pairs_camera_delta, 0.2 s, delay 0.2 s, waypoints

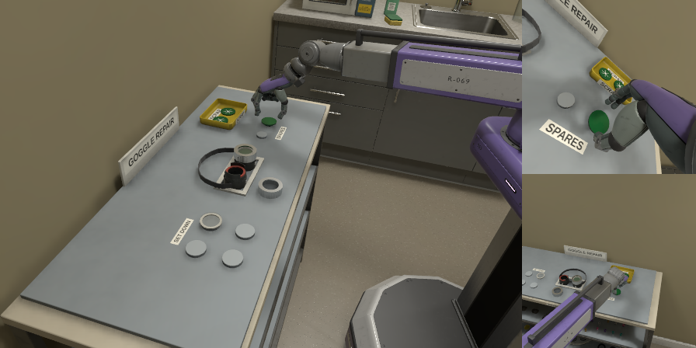R 25 -191 1212, -5 80 60, -96 -21 20, 57, tips 15 11 122, 24 83 123, 6 83 122, -8 31 78, -18 32 70. Base. Camera 1467, 5 -80 -60

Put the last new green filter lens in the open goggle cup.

position x=-1 y=+20 z=+14 grip=+1 thumb thumb_x=+0 thumb_y=+0 thumb_z=+0 index index_x=+0 index_y=+0 index_z=+0 middle middle_x=+0 middle_y=+0 middle_z=+0 ring ring_x=+0 ring_y=+0 ring_z=+0 little little_x=+0 little_y=+0 little_z=+0 | base forward=+0 left=+0 turn_left=+0.0
